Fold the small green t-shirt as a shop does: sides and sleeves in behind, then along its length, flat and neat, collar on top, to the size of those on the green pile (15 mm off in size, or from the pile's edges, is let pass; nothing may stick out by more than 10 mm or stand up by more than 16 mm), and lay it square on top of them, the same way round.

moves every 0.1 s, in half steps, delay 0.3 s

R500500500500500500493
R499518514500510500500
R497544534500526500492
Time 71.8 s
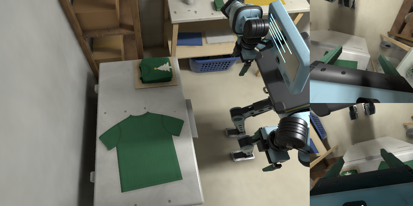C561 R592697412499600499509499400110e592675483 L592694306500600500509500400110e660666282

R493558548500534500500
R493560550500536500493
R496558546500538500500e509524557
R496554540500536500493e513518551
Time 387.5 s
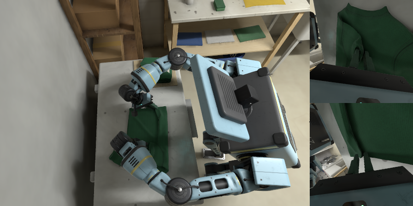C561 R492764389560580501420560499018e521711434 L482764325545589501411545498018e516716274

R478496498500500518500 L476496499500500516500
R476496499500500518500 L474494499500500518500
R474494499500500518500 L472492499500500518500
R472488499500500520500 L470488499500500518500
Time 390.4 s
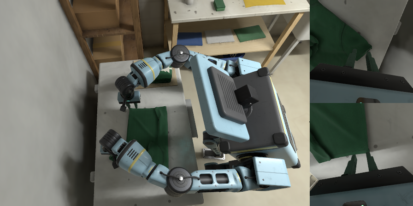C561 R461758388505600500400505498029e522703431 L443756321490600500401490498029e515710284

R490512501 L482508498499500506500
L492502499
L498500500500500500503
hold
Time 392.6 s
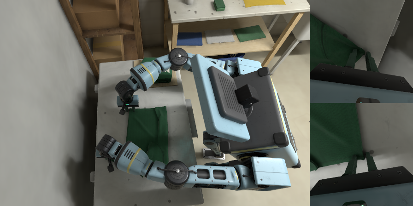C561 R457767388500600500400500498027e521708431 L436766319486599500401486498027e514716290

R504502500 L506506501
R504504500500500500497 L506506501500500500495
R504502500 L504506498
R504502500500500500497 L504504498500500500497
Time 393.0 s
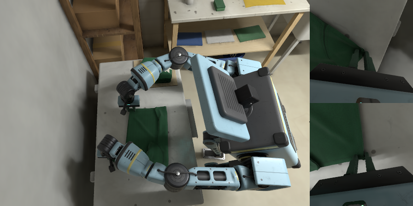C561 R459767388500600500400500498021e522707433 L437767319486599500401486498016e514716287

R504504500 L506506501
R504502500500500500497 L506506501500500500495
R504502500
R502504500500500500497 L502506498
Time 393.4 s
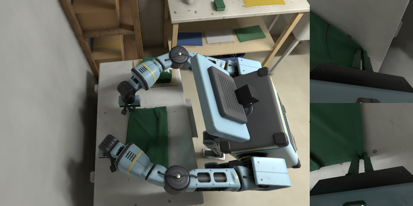C561 R459767388500600500400500498015e522707434 L438767319486599500401486498006e514716285

hold
R500502500500500500497
hold
hold
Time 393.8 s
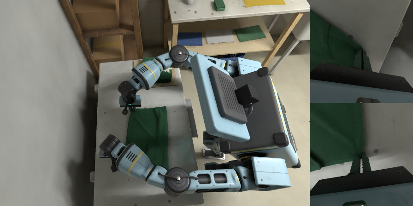C561 R460767388500600500400500498008e522707434 L439767319486599500401486498002e515716283

hold
R500494500e502490498 L504484500
R502486500 L508464499
R504482500 L510456499
R504482500 L514458499
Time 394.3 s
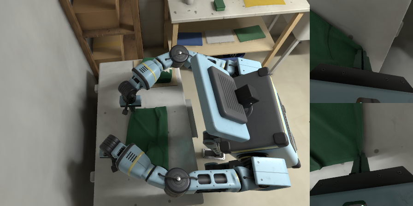C561 R460767388500600500400500498003e522707435 L439767319486599500401486498002e515716283

R504484500500500504500 L520460502500500502500e508470479
R508486499499500508500 L524460501500500504500e511468469
R510484501501500510500 L528462501499500506500e514472463
R510486501501500512500 L532466499499500506500
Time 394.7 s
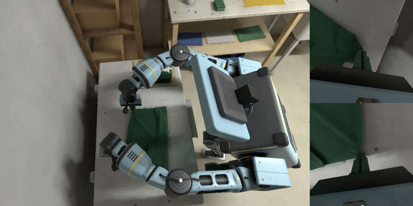C561 R461764388500600500400500498003e523704435 L441759319486599500401486498002e516711281

R510488501501500514500 L536470500501500508500
R512490499498500516500 L540472500501500508500
R512490499498500516500 L544474501499500508500
R514492501501500514500 L546476501499500508500
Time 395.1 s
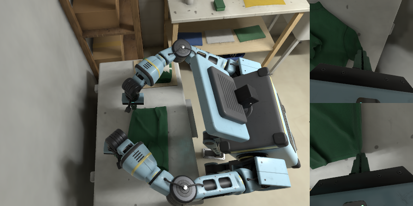C561 R463761388492600500400492498003e525700439 L447750320481598499402481498002e518705273

R516492500501500514500 L546482501501500506500
R516494500501500514500 L548486501501500506500e520482466
R516494502501500514500 L552490501499500508500
R516496502499500514500 L552492501499500508500
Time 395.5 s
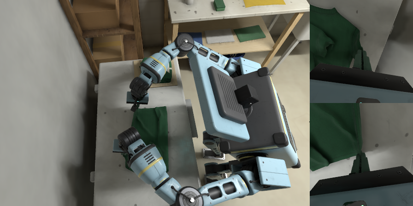C561 R466759388480598500402480498003e529697445 L457745320474597499403474498002e522701264

R516498500499500514500e516482516 L550496499501500508500
R514500499501500514500e515484514 L550500499501500508500
R516500500501500514500e512494517 L552504501499500506500
R516502502501500514500e510502521 L550508501499500506500
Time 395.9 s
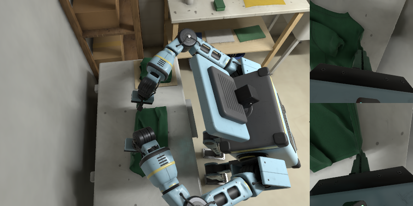C561 R470757388470595499405470498003e532694450 L468742320468595499405468498002e527698256

R514504501500500516500e508506521 L548512501499500508500
R514504499498500516500e506510519 L546514501499500508500
R514506499499500514500e504514519 L544518501501500508500
R512508501501500514500e503512514 L540522500501500508500
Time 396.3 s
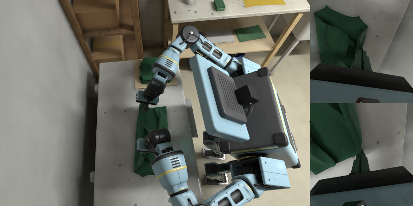C561 R473757388459591500409459498003e535692454 L479743320463593499407463498002e530697250

R510508501501500514500e503512514 L536526500499500508500
R510508501501500514500e501518514 L534528502499500508500
R510510501500500516500 L530528501499500508500
R508510501500500516500 L526530501499500506500
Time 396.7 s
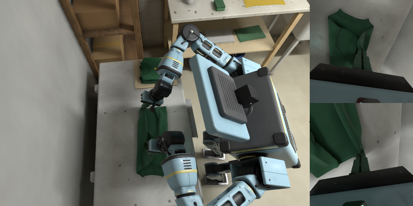C561 R476758388449586499414449498003e536694458 L489747320456590499410456498002e533697246

R506510501501500514500 L520534500501500508500
R504512500499500514500 L516536500501500508500e496512500
R504512498499500510500 L512536499e496510502
R502510498 L506532501500502502500
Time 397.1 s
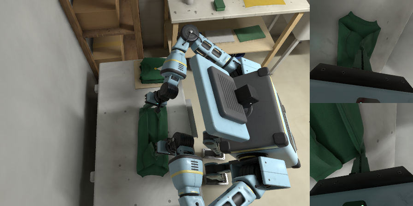C561 R478760388439579499421439498003e536697460 L496753321451587499413451498002e533699245

R500506500 L502520500
hold
hold
R500500500500500502500
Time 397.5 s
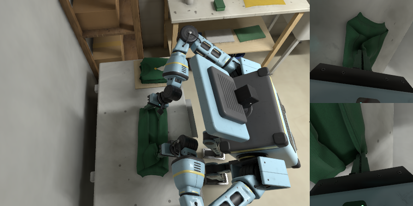C561 R479763388434575498425433498003e535699461 L498761321448585499415448499002e532702245

L500500500
hold
R502500500
R506500501 L504500500
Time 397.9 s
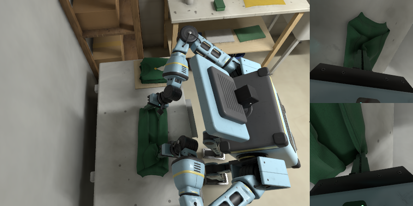C561 R479763388433574498426433498003e535699461 L498762320447585499415447499002e532702245

R508498501500500504500 L508500501
R510500499 L510502501500500504500
R512504501502500504500 L508504501
R508504501 L506504501
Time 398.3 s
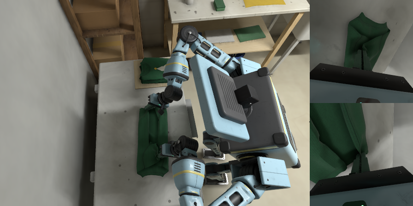C561 R480763388433574498426433499003e535699461 L499762321447585499415447499002e532702245

R504504500500500502507 L504504500500500500510
R504500500 L502502500500500500507
R504498500500500498505 L502498498500500500510
R504494498500500496500 L504496498
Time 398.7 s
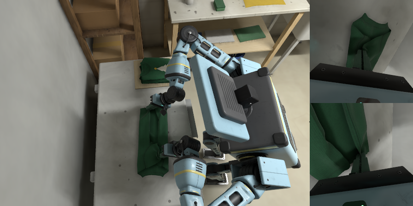C561 R482764388430572498428430498010e536700461 L501763321446584499416446499004e531703245

R504492498499500492500 L504494500500500496500
R506490501499500488500e506484499 L508492501501500492500
R510490501500500484500e506480497 L512488499499500488500
R514488499500500478500 L514486499500500482500
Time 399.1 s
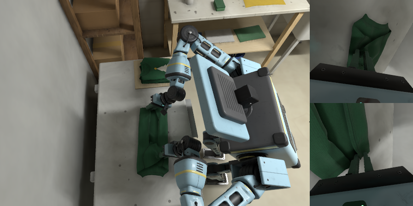C561 R483763388432573498427432498015e536700461 L501762320446584499416446499014e531703245

R516484500501500474500 L514486501500500478500
R514482501501500470500 L512484499501498476500
R512482501501500468500 L508480499499498474500
R504478498501500468500 L498478500499500474500
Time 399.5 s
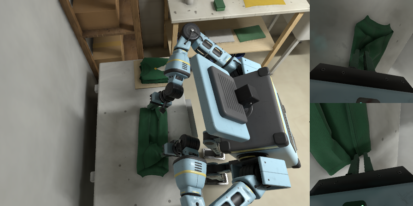C561 R485760388443582499418443498015e537696461 L504759321456590500410456499014e532701245

R496478498501500470500 L492480501501502476500
R496486498500500482500 L494488499502500484500
hold
L500500500
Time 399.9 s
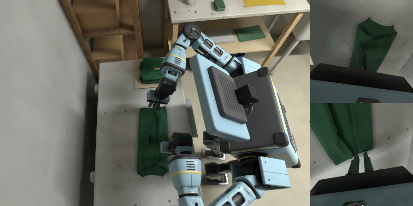C561 R487756389464593500407464498015e537694460 L505755321475597499403475498014e532699245

hold
R498502498500500500513 L498500500500500500497
R501502490501500494500 L490500499500500498500
R502502480499500490517 L482502500499500494496
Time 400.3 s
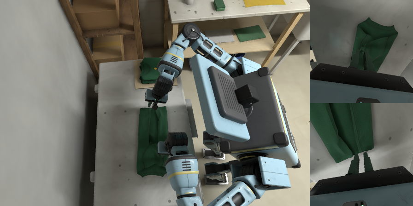C561 R487755388469595500405469498015e536693458 L505754321479598500402479498014e532700245

R503502470499500486500 L478502500499500492500
R504502466500500484511e482496462 L476502499501500490500e495500508
R506502462500500484500 L472504497501500490500
R506504460500500484512 L470504499499500490500
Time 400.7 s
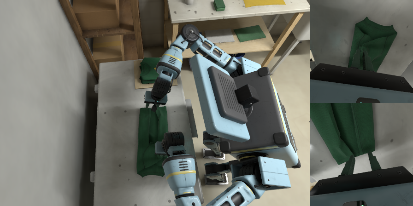C561 R487755385474597499403474498040e535694456 L502754321483598499402483498009e532700246

R505508456502500484500 L466506500499500490500
R505510452502500484511 L464510500501500490503
R505510452499500486500 L466514498501500490503
R504512458499500488512 L470516499499500490490
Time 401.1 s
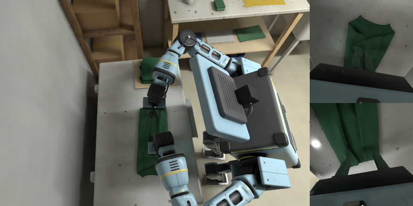C561 R488756377487599500401487498063e531694447 L496755320491600500400491498009e530701249

R503516470499500490500 L482518500499500494500
R502518478501500492512 L492520499500500496500
R501524486 L498520500
R501526492 L500520500
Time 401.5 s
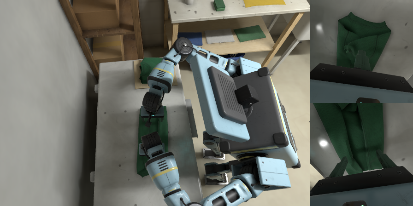C561 R489759366499600500400499498086e525697435 L488759320499600500400499498000e526705253

R500524496 L504518500500500500500
R500520500 L508512501
R500514500 L512508501e502498496
R500510500 L516506500e505494494
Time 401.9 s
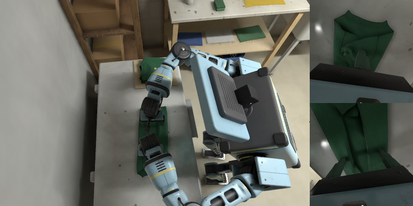C561 R489764364500600501400500498098e524700433 L488763320500600500400500498000e525707253

L518504500
L520504500
L522502500
L522500500
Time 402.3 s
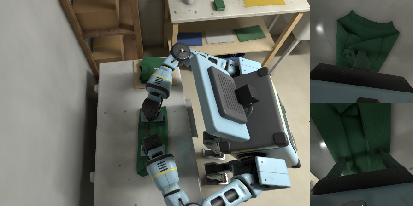C561 R489767364500600500400500498098e523701433 L491764320500600500400500498000e526707252

L522500500
L522502500
L522502500
L522502500
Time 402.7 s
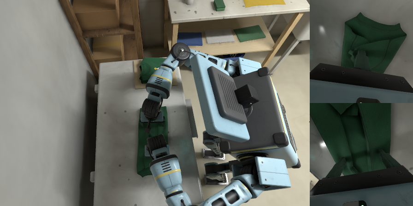C561 R489767364500600500400500498098e523701433 L496765320500600500400500498000e527707250

L522502500
L522502500
L518502500
L518500500e504490498
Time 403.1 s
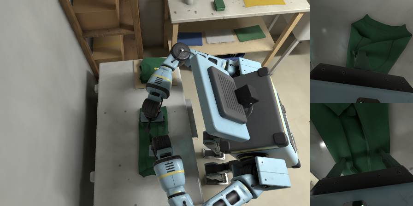C561 R489767364500600500400500498098e523701433 L501765320500600500400500498000e528707248

L518498500e504492496
L516494500e504494496
L510486499
L506478501
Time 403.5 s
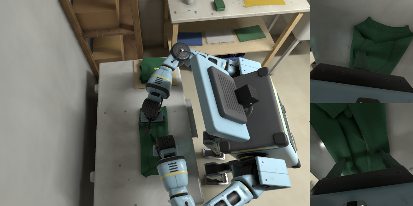C561 R489767364500600500400500498098e523701433 L506765320499600500400499498000e529706247

L496470502
L488468501
L490480499
L496494500
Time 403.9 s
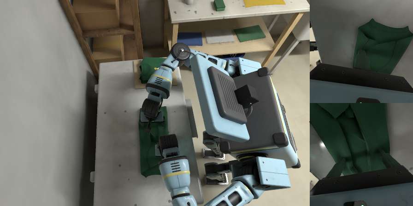C561 R489767364500600500400500498098e523701433 L507762320500600500400500498000e530704247

hold
hold
L492498495500498500516
L483494488500498500533
L478494484500498500500
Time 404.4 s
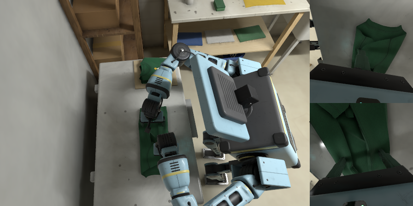C561 R489767364500600500400500498098e523701433 L506758320500600500400500498000e530703247

L476498483500496500537
L474500483500496500500
L472502481500496500525
L470508479500496500500
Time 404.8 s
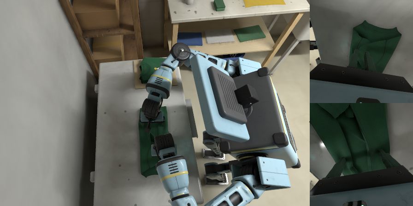C561 R489767364500600500400500498098e523701433 L503757318500600500400500497026e530703246

L472512479500496500519
L479516486e500504498
L489520493500498500519e500500500
L496522498e498508500
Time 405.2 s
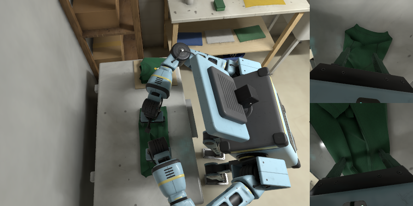C561 R489767364500600500400500498098e523701433 L496758314500600500400500494065e531705245

L500522500e496512502
L500518500
L500514500
L500512500
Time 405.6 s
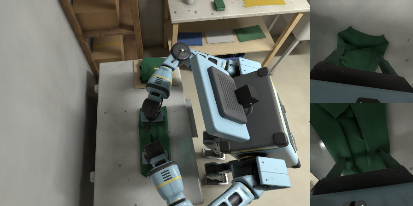C561 R489767364500600500400500498098e523701433 L494763312500600500400500492098e530707244

L500512500
L500510500
L498506500
L496504500500502500500
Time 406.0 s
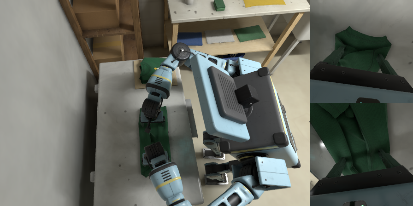C561 R489767364500600500400500498098e523701433 L493766312500600500400500492098e530708244

L492502499500504500500
L490500499500506500500
L490502499500506500500
L492502499500506500500
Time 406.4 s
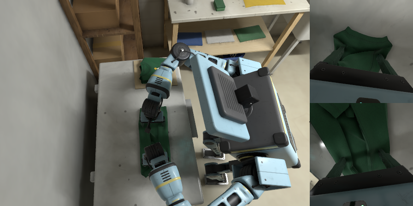C561 R489767364500600500400500498098e523701433 L493767312500600500400500493098e530709244

L494500499
L496500500500502500500
hold
hold
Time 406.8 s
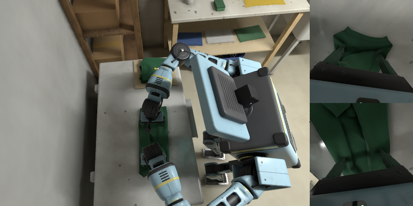C561 R489767364500600500400500498098e523701433 L491767312500600500400500497098e530709245

R504500498500506500500 L492502497500506500500
R506502499500512500500 L484502496500512500500
R508502497500514500500 L482502498500514500500
R508500497500516500500e502492498 L480502500500516500500
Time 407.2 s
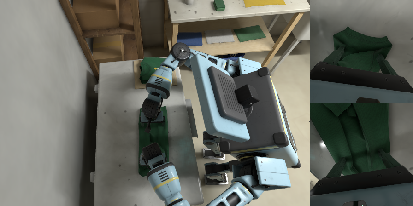C561 R489767364500600500400500498098e523701433 L491767311500600500400500498098e529709245

R510500497500516500500e504486498 L480502500500518502500
R511500495500516500500 L478502500500518502500
R511502493500518500500 L476500499500518500500
R509502493500520500500 L474502499500518500500
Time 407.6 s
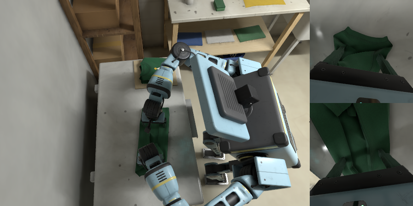C561 R491767364500600500400500509098e524700433 L487767311501600500400501508098e528710246

R509500493500520500500 L472502501500520500500
R509500493500520498500 L472502503500522500500
R509500493500522500500 L471502505500522502500e490496519
R509502491500524500500 L471502507500522502500
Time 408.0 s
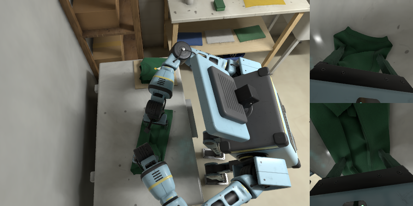C561 R493767362499600500403499522098e524698432 L482767311500600500403500522098e527711248

R509502489500524500500 L471500507500522500500
R509500489500524500500 L469502509500522500500
R509500489500524500500 L469502511500524502500
R509500489500524500500 L469500511500526502500
